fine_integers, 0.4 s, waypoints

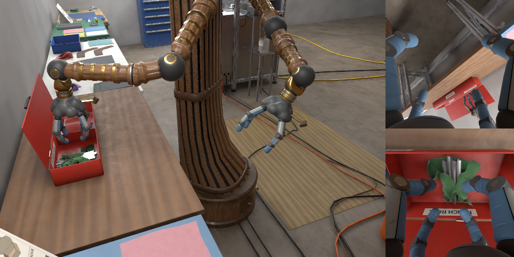R -292 -835 981, -5 -1 -100, 5 -100 1, 74, tips 0 -49 178, 44 0 177, 0 45 178, -45 0 178. L 406 -547 990, -44 -40 -81, 69 -72 -2, 160, tips 0 89 179, 90 0 179, 0 -90 179, -90 0 179. Base. Camera 643 -1505 1599, -41 76 -51, 89 46 -3
-29235,-83534,98121,31270,718,-768,7422,0,-4880,17844,4412,-4,17749,-23,4503,17801,-4542,-1,17803,40638,-54692,99038,25936,10606,-8578,15971,0,8942,17854,8956,9,17894,0,-8989,17872,-9010,-4,17907,0,0,0

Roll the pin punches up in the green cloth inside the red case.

-30858,-82032,96349,30850,695,290,6564,0,-4496,17768,4071,-4,17754,-23,4256,17730,-4284,-1,17741,40656,-54729,99020,26037,10631,-8539,15889,0,8957,17851,9019,9,17837,0,-8939,17846,-9023,-4,17850,-18,-11,-9
